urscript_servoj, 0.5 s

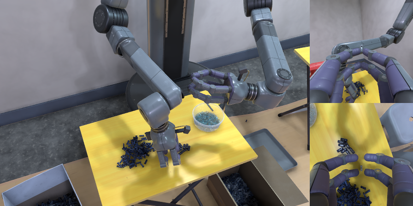R joints 8 24 -16 84 39 -78 30, 594 -298 532, 8 25 -97, 94 -35 -1, 13, tips 22 -16 156, 22 16 156, -22 16 156, -22 -16 156. L joints 24 1 -28 65 111 -89 -10, 515 -195 789, -38 -91 17, -92 37 -10, 3, tips 22 11 175, 22 -11 176, -22 -7 175, -22 7 175. Torso joints 571. Camera 1151 -582 1441, -65 25 -71, 36 93 0
servoj([0.1392, 0.4265, -0.2792, 1.4644, 0.6802, -1.3630, 0.5295]) # right
rq_move(233) # right
set_thumb([0.022, -0.016, 0.156]) # right
set_index([0.022, 0.016, 0.156]) # right
set_middle([-0.022, 0.016, 0.156]) # right
set_ring([-0.022, -0.016, 0.156]) # right
servoj([0.4230, 0.0090, -0.4815, 1.1262, 1.9417, -1.5558, -0.1758]) # left
rq_move(250) # left
set_thumb([0.022, 0.011, 0.175]) # left
set_index([0.022, -0.011, 0.176]) # left
set_middle([-0.022, -0.007, 0.175]) # left
set_ring([-0.022, 0.007, 0.175]) # left
set_torso([0.571])

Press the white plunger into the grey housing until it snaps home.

servoj([0.1368, 0.4204, -0.2831, 1.4476, 0.6727, -1.3407, 0.5256]) # right
servoj([0.4236, 0.0086, -0.4814, 1.1250, 1.9419, -1.5566, -0.1763]) # left
rq_move(255) # left
set_thumb([0.022, -0.001, 0.170]) # left
set_index([0.023, 0.007, 0.167]) # left
set_middle([-0.022, 0.009, 0.167]) # left
set_ring([-0.022, -0.009, 0.167]) # left
